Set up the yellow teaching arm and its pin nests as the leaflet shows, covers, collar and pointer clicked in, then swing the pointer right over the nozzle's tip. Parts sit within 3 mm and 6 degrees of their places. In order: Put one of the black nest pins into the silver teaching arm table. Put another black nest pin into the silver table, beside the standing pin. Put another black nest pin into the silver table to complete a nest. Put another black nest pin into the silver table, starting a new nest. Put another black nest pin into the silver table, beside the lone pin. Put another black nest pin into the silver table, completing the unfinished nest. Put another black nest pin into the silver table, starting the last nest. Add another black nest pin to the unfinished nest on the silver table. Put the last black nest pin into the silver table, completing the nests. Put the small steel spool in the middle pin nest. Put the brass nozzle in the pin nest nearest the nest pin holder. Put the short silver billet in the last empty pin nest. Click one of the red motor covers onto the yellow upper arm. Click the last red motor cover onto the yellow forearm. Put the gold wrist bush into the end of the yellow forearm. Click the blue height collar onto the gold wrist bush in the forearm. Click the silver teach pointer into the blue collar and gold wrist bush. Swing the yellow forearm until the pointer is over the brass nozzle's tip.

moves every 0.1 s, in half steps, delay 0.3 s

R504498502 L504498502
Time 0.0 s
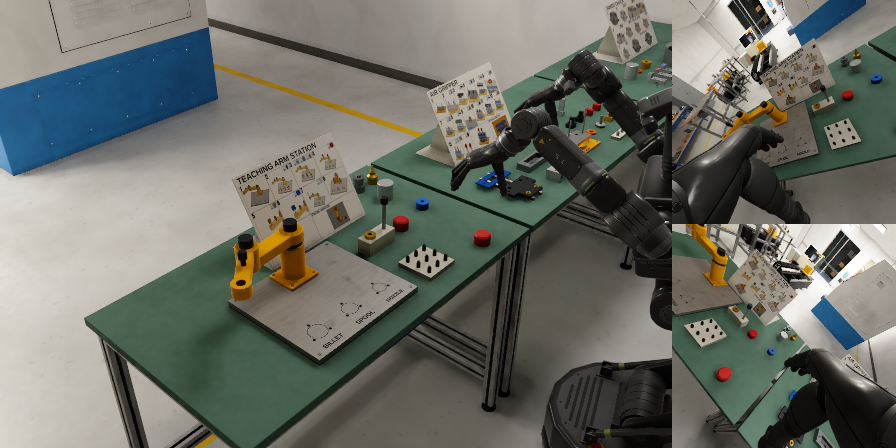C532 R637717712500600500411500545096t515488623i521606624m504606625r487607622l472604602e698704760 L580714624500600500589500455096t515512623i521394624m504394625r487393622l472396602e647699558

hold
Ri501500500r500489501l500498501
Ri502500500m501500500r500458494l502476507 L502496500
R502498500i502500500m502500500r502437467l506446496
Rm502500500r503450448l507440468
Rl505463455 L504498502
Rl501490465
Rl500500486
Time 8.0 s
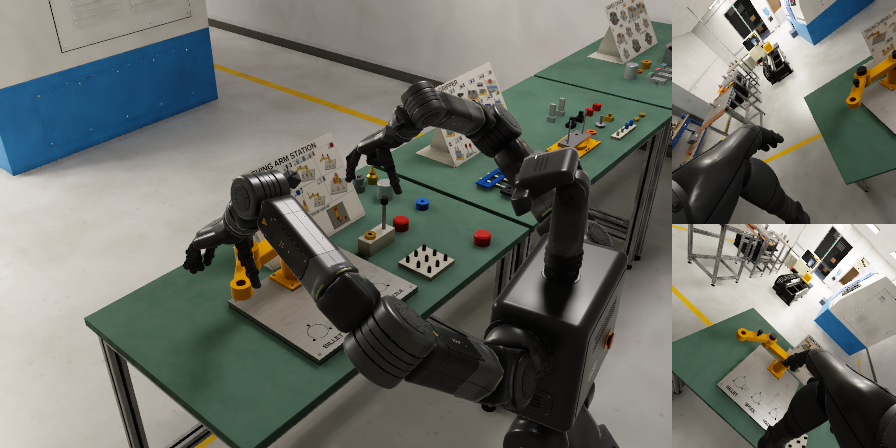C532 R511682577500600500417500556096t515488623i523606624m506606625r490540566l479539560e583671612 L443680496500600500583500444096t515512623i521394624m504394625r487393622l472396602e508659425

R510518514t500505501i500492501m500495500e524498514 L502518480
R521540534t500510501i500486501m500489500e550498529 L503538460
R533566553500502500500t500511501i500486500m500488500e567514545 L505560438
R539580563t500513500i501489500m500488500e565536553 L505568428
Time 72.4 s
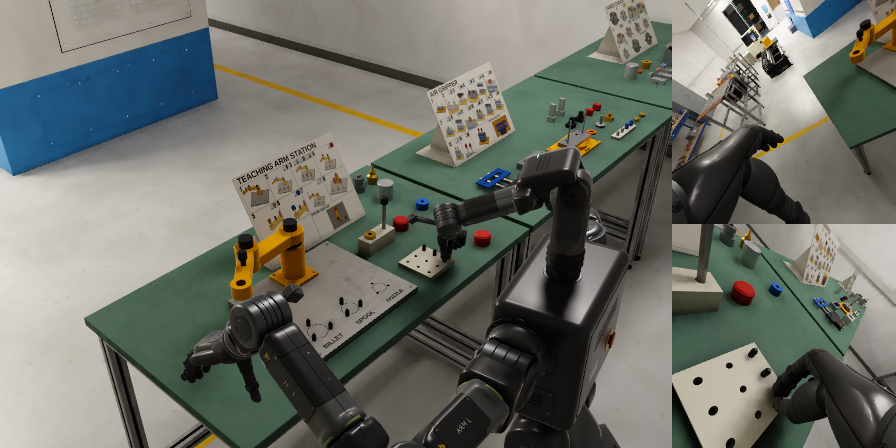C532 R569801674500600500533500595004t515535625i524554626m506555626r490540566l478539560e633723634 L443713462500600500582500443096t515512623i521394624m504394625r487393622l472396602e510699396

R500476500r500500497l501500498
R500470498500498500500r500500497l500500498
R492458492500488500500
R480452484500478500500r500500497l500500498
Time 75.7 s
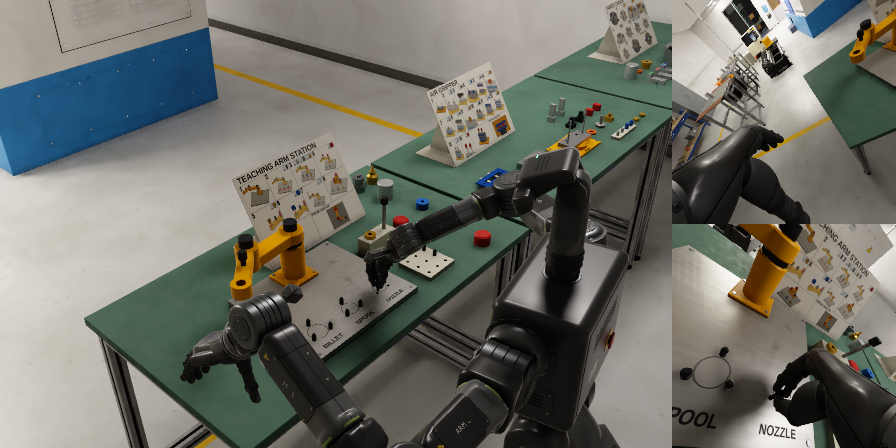C532 R517795636500600500448500586002t515537624i524554625m505555625r490543556l478542551e604725633 L442714462500600500582500443096t515512623i521394624m504394625r487393622l472396602e510699396

R502512500
R500512500
R500510500
R502510500
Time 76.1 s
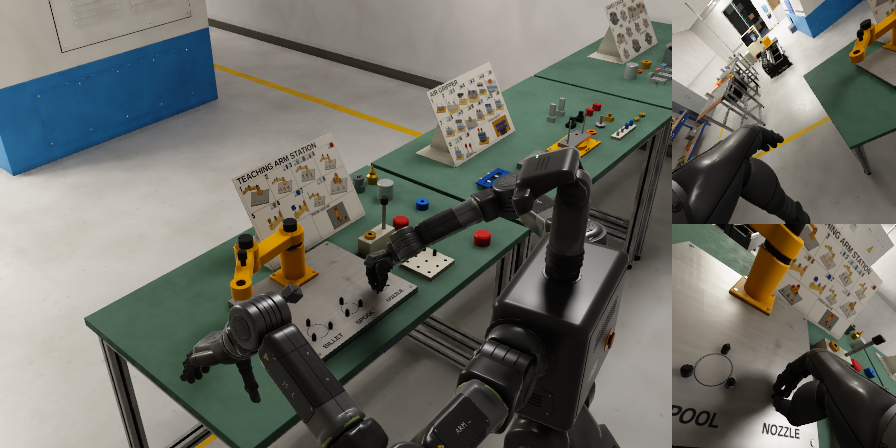C532 R517797636500600500448500586002t515537624i524554625m505555625r490543556l478542551e604726633 L442714462500600500582500443096t515512623i521394624m504394625r487393622l472396602e510699396

R502506502
hold
hold
hold
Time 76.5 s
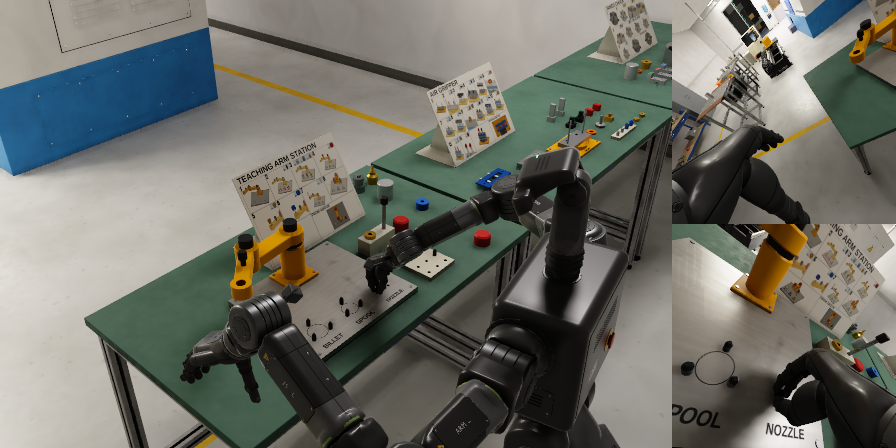C532 R517800636500600500448500586002t515537624i524554625m505555625r490543556l478542551e603727632 L442714462500600500582500443096t515512623i521394624m504394625r487393622l472396602e510699396

R502500500t500505498i499497499m500497498
Rt500501500i500499500m500499500
Rt500499500i500501500m500501500
Rt500498500i500502500m500502500
R502494502t500498500i500502500m500502500
R502486502t500497500i500503500m500503500
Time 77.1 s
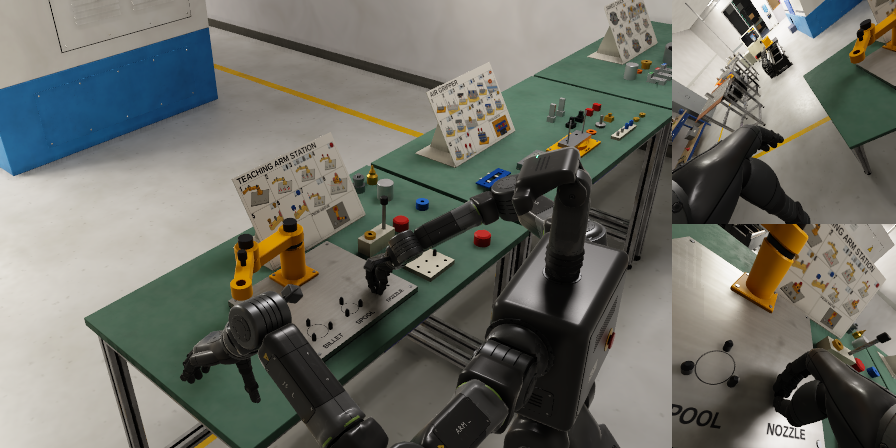C532 R516800636500600500448500586003t515536624i524554625m505555625r490543556l478542551e603728632 L442713462500600500582500443096t515512623i521394624m504394625r487393622l472396602e510699396

R502472502t500493500i500509500m500509500r500499502l500499501
R504466502t500495500r500498506l501498505
R514464512m501505500r500499504l500499503
R528472528i499502500r500497504l501498505
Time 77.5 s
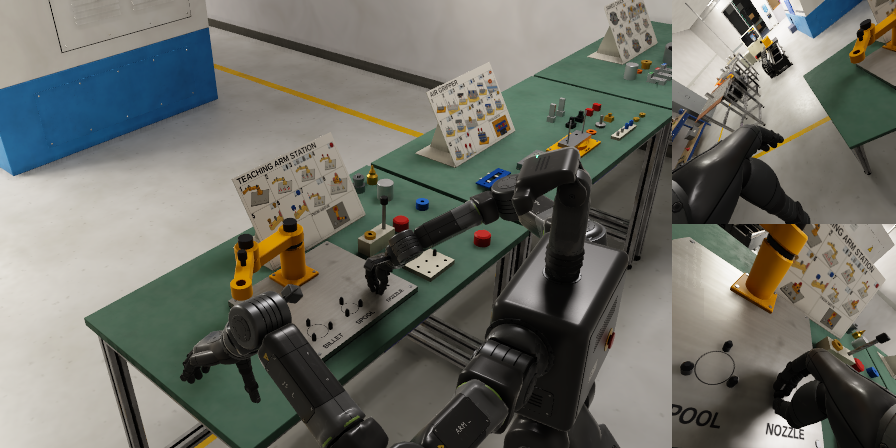C532 R517799636500600500448500586009t514534624i524557625m505558625r490543556l478542551e604727632 L442714462500600500582500443096t515512623i521394624m504394625r487393622l472396602e510699396

R551480551498498500500r500498504l501499504
R569490567498496500500
R581496579500496500500
R583500581500496500500r500500502l500500502
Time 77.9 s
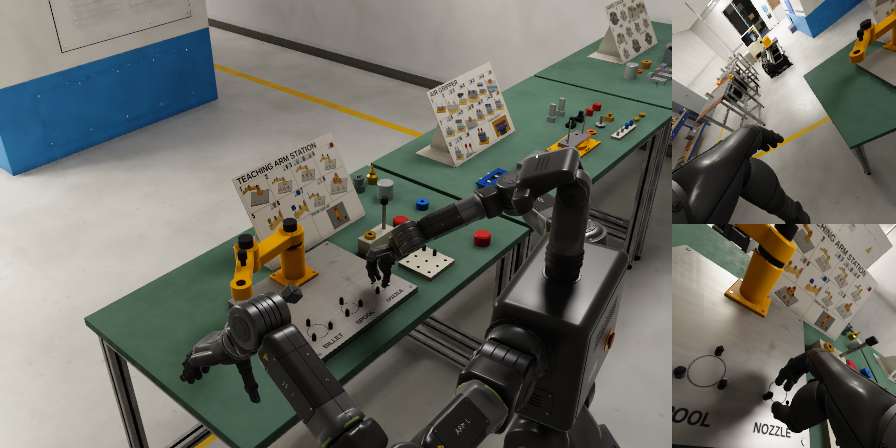C532 R519793638500600501448500586021t514529624i524565625m506565625r490541561l478540555e607724633 L442714462500600500582500443096t515512623i521394624m504394625r487393622l472396602e510699396

R583500581500494500500
R581500581l500500501e576482495
R583500583500496500500t501500500r500501501
R581500581500496500500
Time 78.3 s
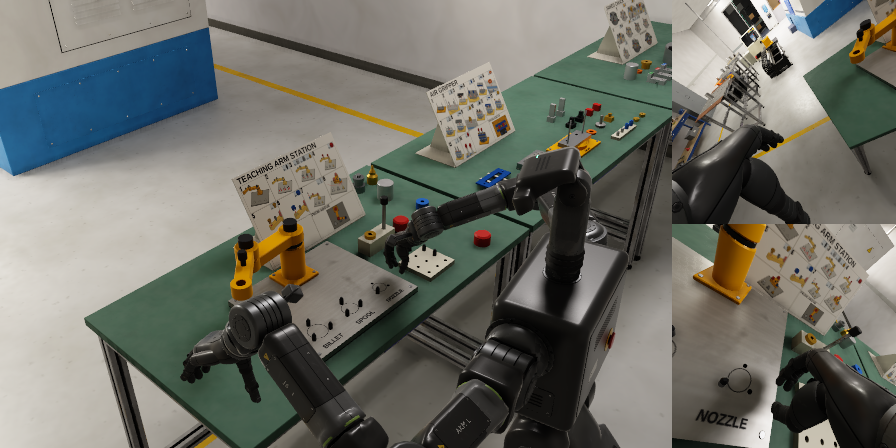C532 R533792652500600500446500584022t514528624i523565625m506565625r490540564l479539559e623722635 L443713462500600500582500443096t515512623i521394624m504394625r487393622l472396602e510699396

R579500579500494500500
R575502577
R561512559
R543522541500498500500
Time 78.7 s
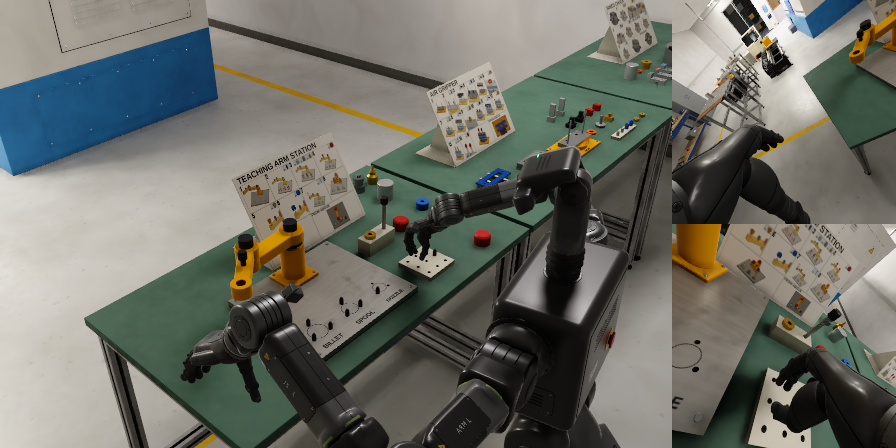C532 R549792668500600500443500582022t515528624i523565625m506565625r490540566l479539560e637719633 L443713462500600500582500443096t515512623i521394624m504394625r487393622l472396602e510698396

R520528520
R506528508
R500526502
R500520500
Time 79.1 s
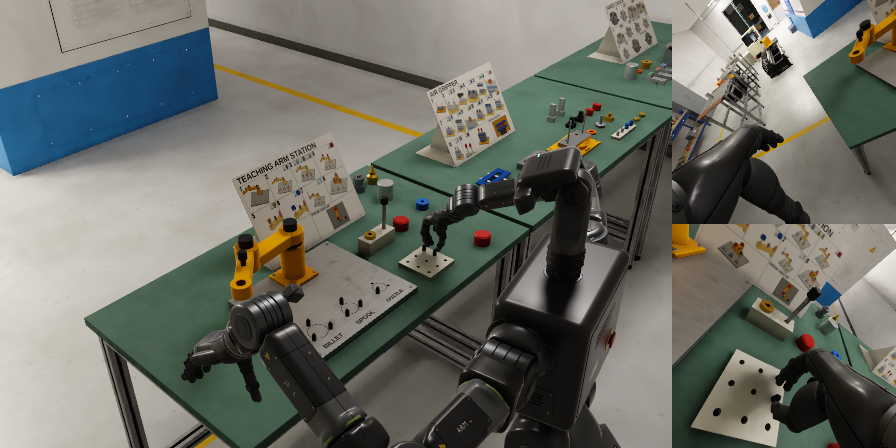C532 R562795680500600500441500581022t515528624i523565625m506565625r490540566l479539560e644719632 L443713462500600500582500443096t515512623i521394624m504394625r487393622l472396602e510699396

R500510500
hold
hold
hold
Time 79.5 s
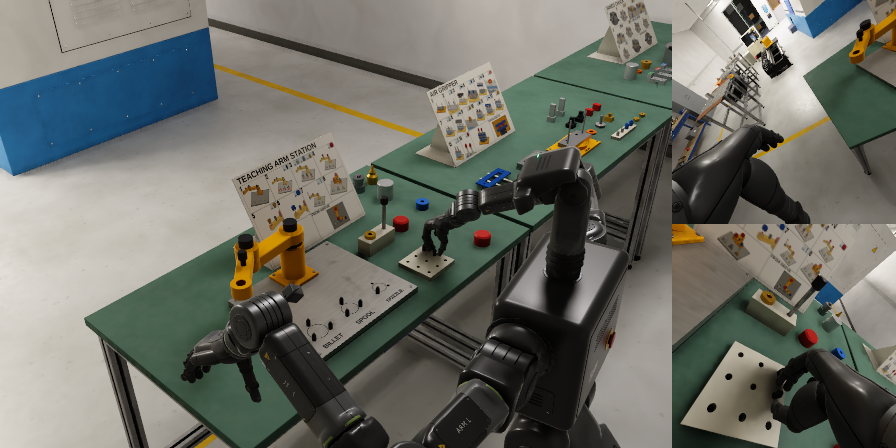C532 R563800681500600500441500581022t515528624i523565625m506565625r490540566l479539560e643720632 L443713462500600500582500443096t515512623i521394624m504394625r487393622l472396602e510698396

hold
hold
R498498500
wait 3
R500500500t500504500i500496500m500495500
R500502500
Ri500496500m500495500
Rt500503500i500495500m500495500
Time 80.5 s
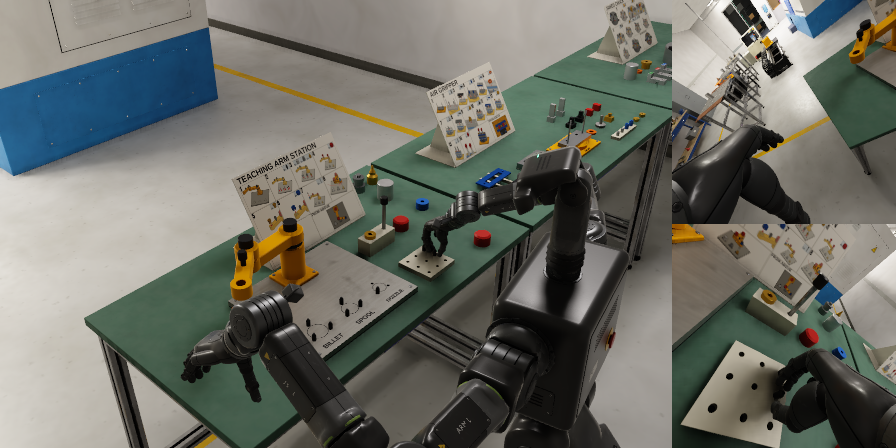C532 R563800681500600500441500581021t515529624i523565625m506565625r490540566l479539560e643720632 L443713462500600500582500443096t515512623i521394624m504394625r487393622l472396602e510698396

Rt500503500m500495500
Ri500495500m500495500
Rt500503501i500495500m500494500
Rt500503501i500495500m500499500
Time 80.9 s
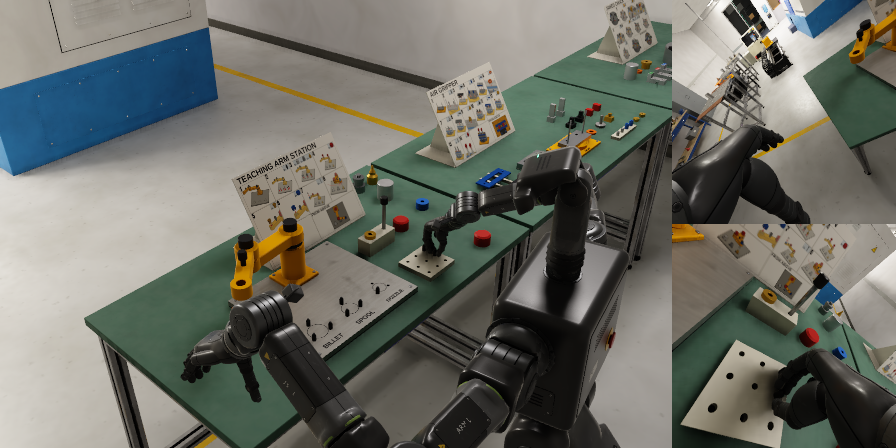C532 R563801681500600500441500581010t515533624i523559625m506558625r490540566l479539560e643720632 L443713462500600500582500443096t515512623i521394624m504394625r487393622l472396602e510698396

R500494498t500503499i500499499m500498499
R500488498t501509496i499497498m499496497r500500498l500500498
R500476500t501513494i498495497m499493496r500500497
R498468500t501510496i499495498m500495497r500500497l501500497
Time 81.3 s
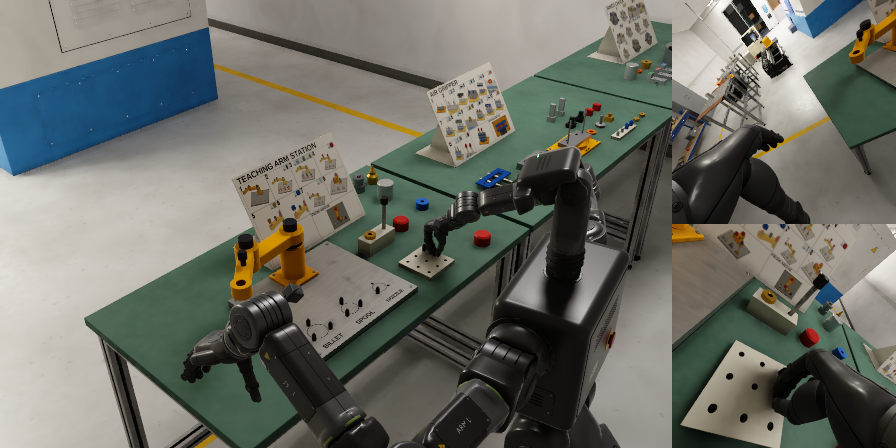C532 R563800681500600500441500581006t515534625i524555626m507555626r490540566l479539560e643720632 L443713462500600500582500443096t515512623i521394624m504394625r487393622l472396602e510698396

R492456494500498500500i499494498m500495498r500500497
R482452486500496500500t500508498r500500497l501501497
R460462473500492500500r500500497
R437478457500488500500r500500497l500500498
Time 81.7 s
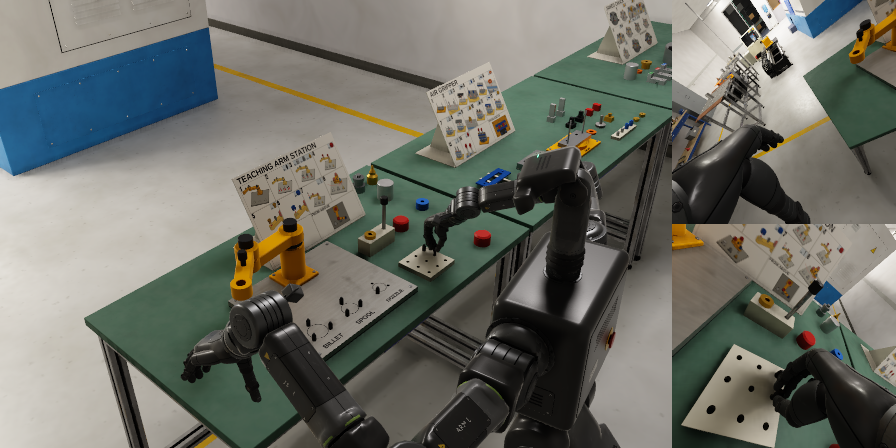C532 R562796681500600500441500581003t516537623i524556625m506553625r490540563l479539557e644719632 L443713462500600500582500443096t515512623i521394624m504394625r487393622l472396602e510698396

R419494445500482500500t500509497r500500497l500500498e450500513
R413502441500480500500e442500513
R409506441500480500500m500496498r500501498l500501498
R409508439500480500500
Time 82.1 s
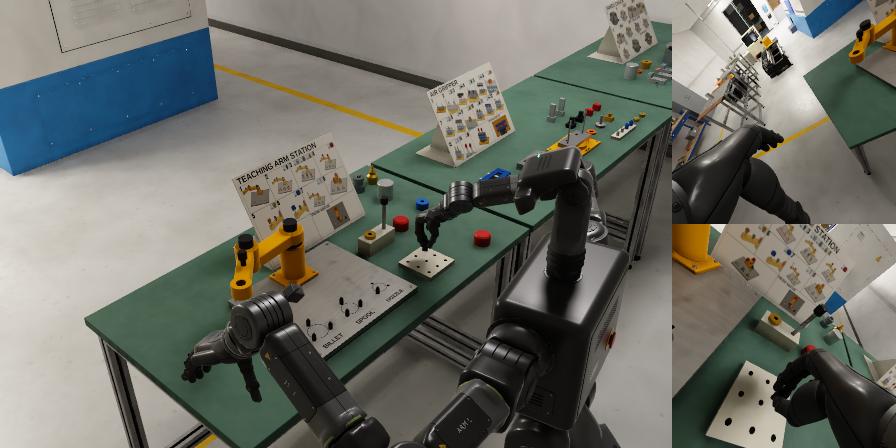C532 R553790675500600500436500577003t516536624i524555625m506553625r490540560l479540554e642718632 L443713462500600500582500443096t515512623i521394624m504394625r487393622l472396602e510698396

R411510439500480500500
R413508439500480502500r499501499l500501499
R413508439500482502500
R417508441500484500500
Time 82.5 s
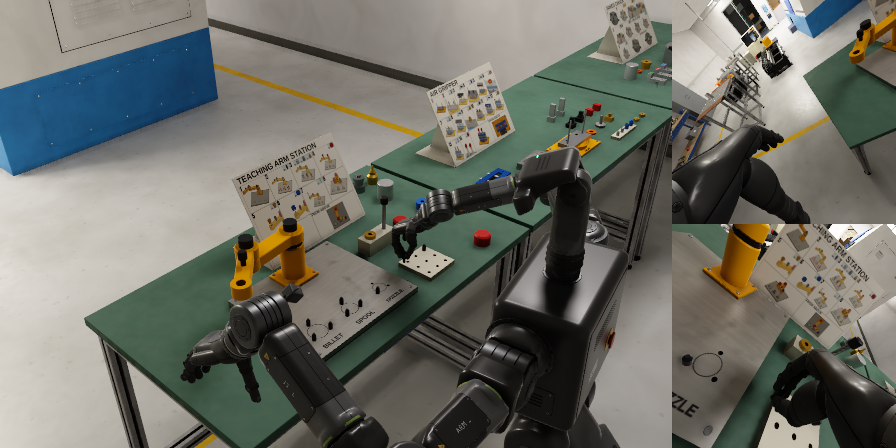C532 R535791663500600500426500567003t516536624i524555625m506553625r491541557l479541552e630719635 L443713462500600500582500443096t515512623i521394624m504394625r487393622l472396602e510698396

R431506453500490500500r500502499
R451502467500494500500
R474500480500496502500
R488500490
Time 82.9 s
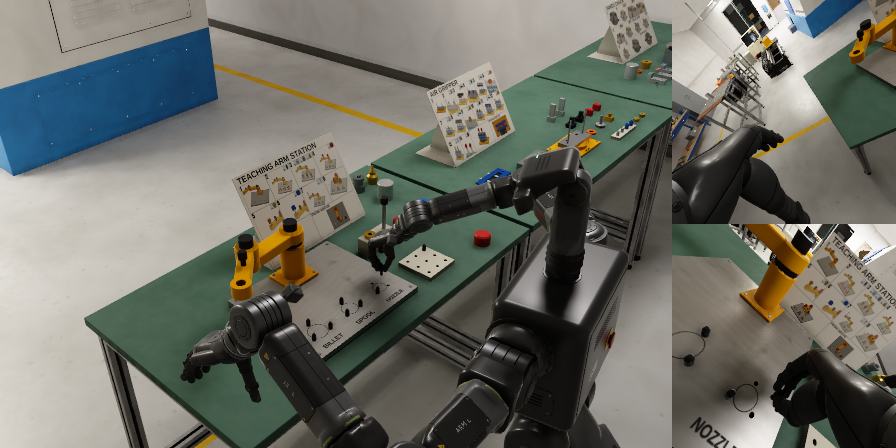C532 R518793651501600500418500558003t516536624i524555625m506553625r490542556l478542551e616722635 L443713462500600500582500443096t515512623i521394624m504394625r487393622l472396602e510698396

hold
hold
hold
hold
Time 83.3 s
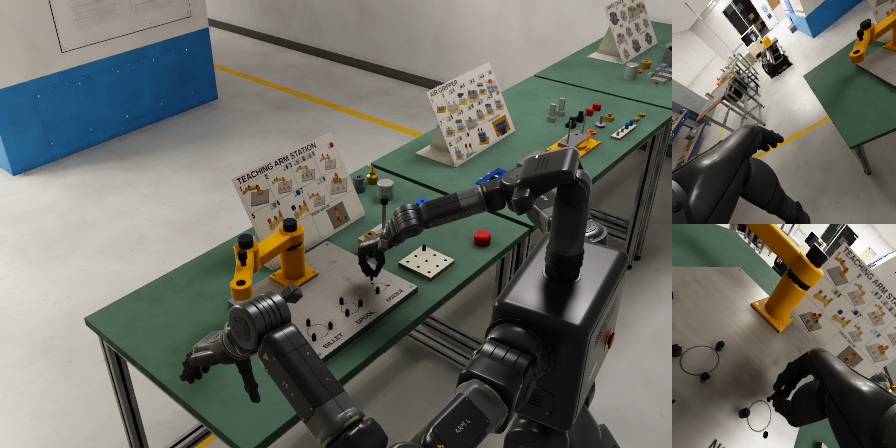C532 R513794648500600500417500556003t516536624i524555625m506553625r490543556l478542551e610723634 L442713462500600500582500443096t515512623i521394624m504394625r487393622l472396602e510698396

hold
hold
R504498500
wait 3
R502502500
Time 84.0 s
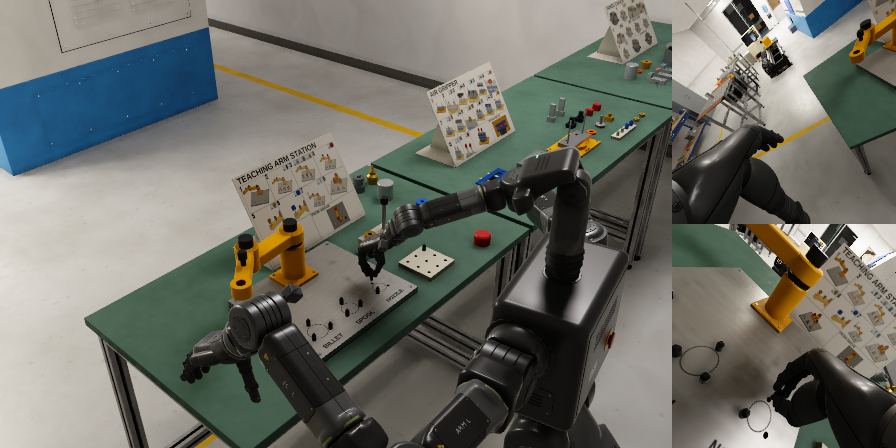C532 R513794648500600500417500556003t516536624i524555625m506553625r490543556l478542551e610723634 L442713462500600500582500443096t515512623i521394624m504394625r487393622l472396602e510699396

R502506500
R504510500
R502510500
R502512500
R502512500
R502512500
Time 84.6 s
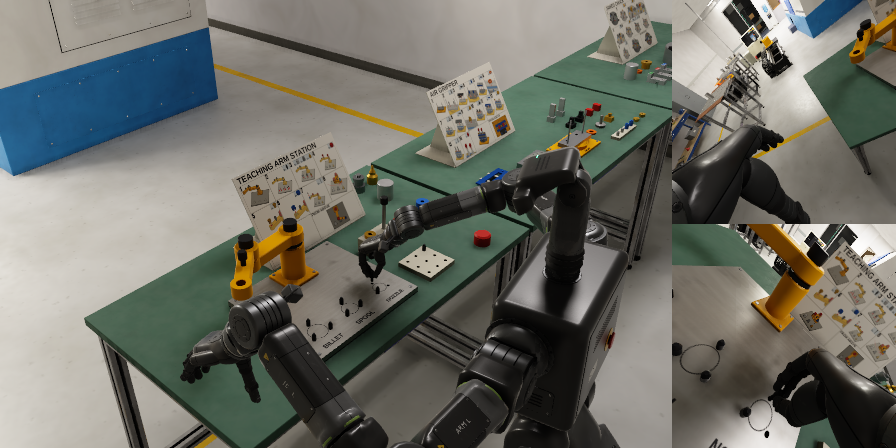C532 R513795647500600500417500556003t516536624i524555625m506553625r490543556l478542551e610723634 L442713462500600500582500443096t515512623i521394624m504394625r487393622l472396602e510699396

R502510500
R502510500
R502512500i498494498m500497499
R502510500
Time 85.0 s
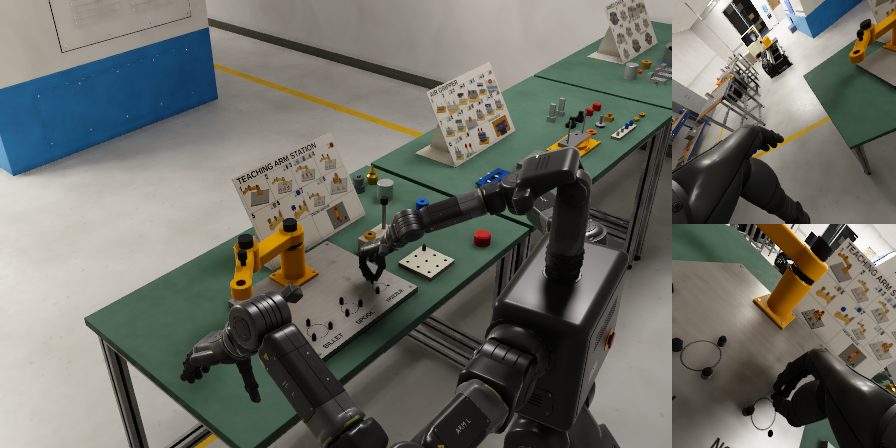C532 R513797647500600500417500556003t516536624i524555625m506553625r490543556l478542551e609725634 L442713462500600500582500443096t515512623i521394624m504394625r487393622l472396602e510699396

hold
hold
Rt500508498i499495498
R500502502t500503499i500498499m500499499
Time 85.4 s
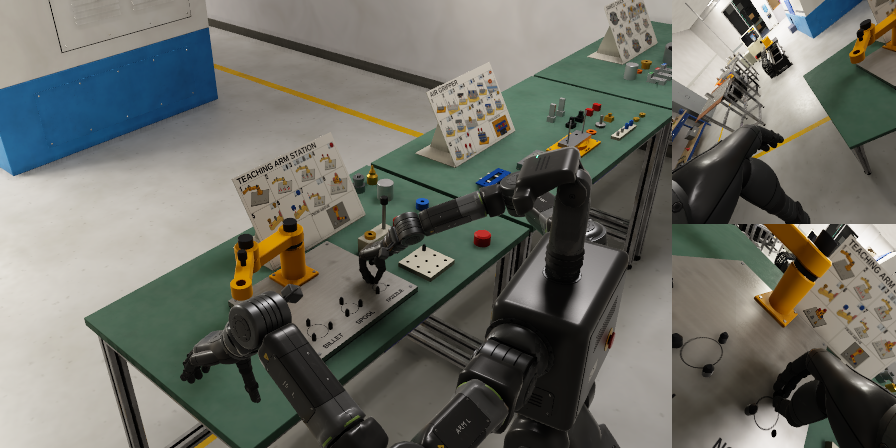C532 R513800647500600500417500556003t516536624i524555625m507554625r490543556l478542551e609726634 L442713462500600500582500443096t515512623i521394624m504394625r487393622l472396602e510699396

Rt500499500i500501500m500501500
R502500500t500499500
R502494500t500499500i500502500m500503500
R502486500t500498500i500502500m500503500
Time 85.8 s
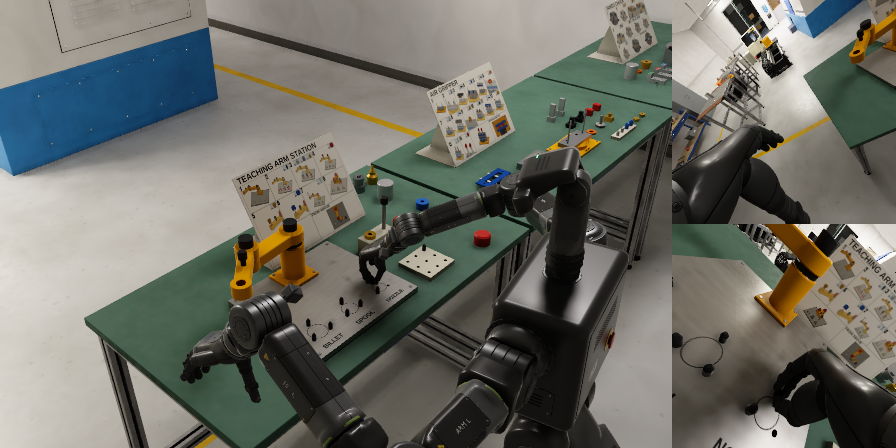C532 R513800647500600500417500556004t515536624i524555625m507553625r490543556l478542551e609726633 L442713462500600500582500443096t515512623i521394624m504394625r487393622l472396602e510699396

R500472502t500495500i500506500m500507500r500499501l500500501e500482502
R504464504t500493500i500508500m500510500r500498503l501498503
R516464514500504500500t500495500i500506500m500508500r500497504l501498505
R532472529500510498500t500499500r500499506l500499503
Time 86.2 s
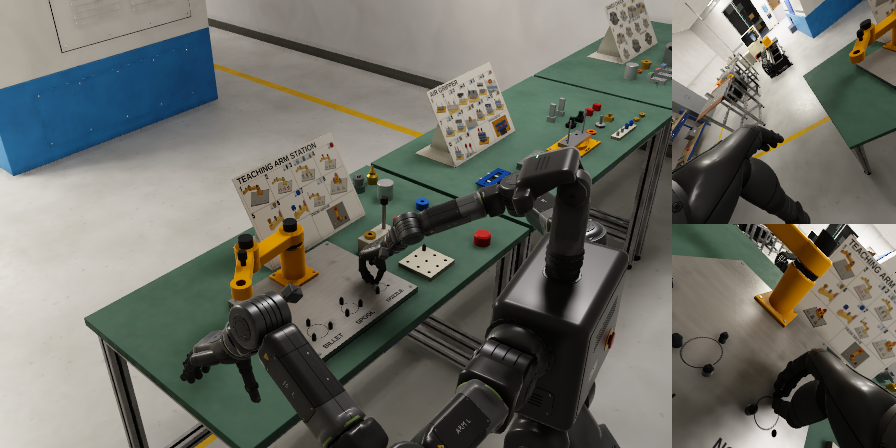C532 R513799647500600500417500556008t515534624i524558625m507556625r490543556l478542551e609725634 L442714462500600500582500443096t515512623i521394624m504394625r487393622l472396602e510699396

R557480555500518500500r500499504l500500502
R575488573500524500500l500500502
R589498585498532500500r500500502
R591500587498536500500r500500502l500500502
